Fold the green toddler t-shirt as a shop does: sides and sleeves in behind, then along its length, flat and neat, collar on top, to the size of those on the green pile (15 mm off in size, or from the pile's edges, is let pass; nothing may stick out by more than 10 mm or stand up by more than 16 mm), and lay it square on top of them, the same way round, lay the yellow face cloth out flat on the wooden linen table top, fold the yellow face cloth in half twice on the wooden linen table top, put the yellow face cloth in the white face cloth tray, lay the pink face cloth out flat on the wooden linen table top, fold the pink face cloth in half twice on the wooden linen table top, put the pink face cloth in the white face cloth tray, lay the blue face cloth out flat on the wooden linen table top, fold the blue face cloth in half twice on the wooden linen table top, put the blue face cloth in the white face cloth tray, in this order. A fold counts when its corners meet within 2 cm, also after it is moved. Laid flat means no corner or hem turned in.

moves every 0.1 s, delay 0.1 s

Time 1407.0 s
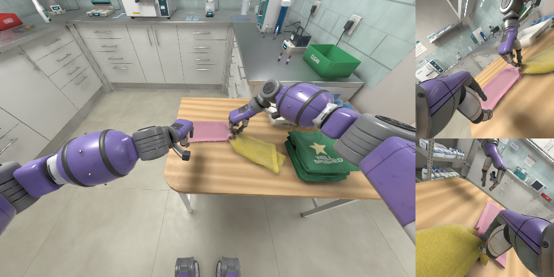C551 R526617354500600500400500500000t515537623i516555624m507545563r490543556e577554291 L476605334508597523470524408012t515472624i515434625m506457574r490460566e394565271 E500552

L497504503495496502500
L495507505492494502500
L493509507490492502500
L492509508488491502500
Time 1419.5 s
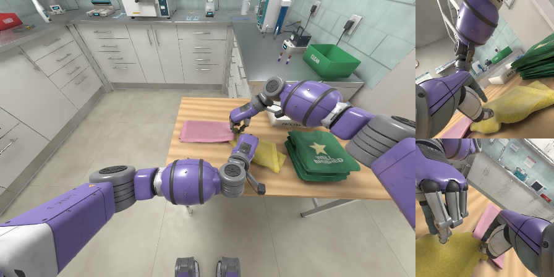C551 R526613351500600500400500500000t515537623i516555624m507545563r490543556e581552289 L534609328525582552464557426010t517472625i516437625m506457574r490460566e437583280 E500552

L468491490490493504500t499501500i499497500e481496500
L460491491490493504500e475493500
L455493493490492504500t500502500i500498500e472492499
L454495497489492504500t500502500i500498500e471492498
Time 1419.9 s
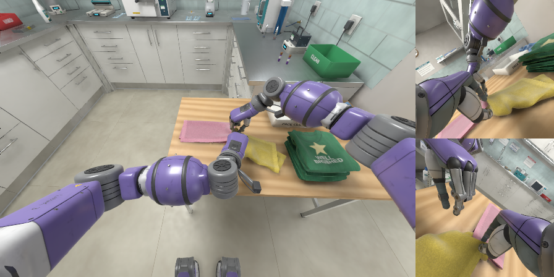C551 R526613351500600500400500500000t515537623i516555624m507545563r490543556e581552289 L521606323516589542469546416011t515472624i515435625m506457574r490460566e430582279 E500552

L454496501489492504500t500503500i500497500e471490498
L458498505489492503500e474489498
L460500508489492503500t500503500i500497500e476488498
L463502510488492502500t500502500e478489498
